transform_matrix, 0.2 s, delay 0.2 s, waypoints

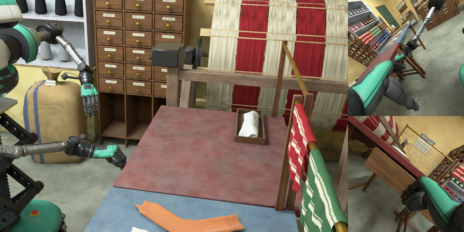R 611 -13 704, 54 15 -83, 80 22 56, 0, tips 14 42 124, 22 51 125, 4 48 124, -13 51 121, -28 53 109. L 377 200 835, 10 -21 -97, -45 86 -23, 96, tips 15 12 123, 21 -106 124, 4 -106 125, -13 -106 122, -28 -103 103. Base. Camera 1038 -1337 1513, -15 91 -39, 98 17 3
right matrix: -0.263 0.800 0.539 0.611 0.965 0.218 0.147 -0.013 0.000 0.559 -0.829 0.704; gripper: 0.000; thumb: 0.014 0.042 0.124; index: 0.022 0.051 0.125; middle: 0.004 0.048 0.124; ring: -0.013 0.051 0.121; little: -0.028 0.053 0.109
left matrix: -0.887 -0.451 0.100 0.377 -0.462 0.862 -0.210 0.200 0.009 -0.232 -0.973 0.835; gripper: 0.096; thumb: 0.015 0.012 0.123; index: 0.021 -0.106 0.124; middle: 0.004 -0.106 0.125; ring: -0.013 -0.106 0.122; little: -0.028 -0.103 0.103
base: 0.000 0.000 0.000

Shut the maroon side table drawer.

right matrix: -0.264 0.798 0.542 0.626 0.965 0.219 0.147 -0.013 -0.001 0.562 -0.827 0.703; gripper: 0.001; thumb: 0.015 0.046 0.123; index: 0.021 0.048 0.125; middle: 0.004 0.049 0.124; little: -0.028 0.052 0.109
left matrix: -0.887 -0.451 0.099 0.377 -0.462 0.862 -0.210 0.200 0.009 -0.232 -0.973 0.834; thumb: 0.015 0.013 0.123; ring: -0.013 -0.107 0.122; little: -0.028 -0.105 0.102
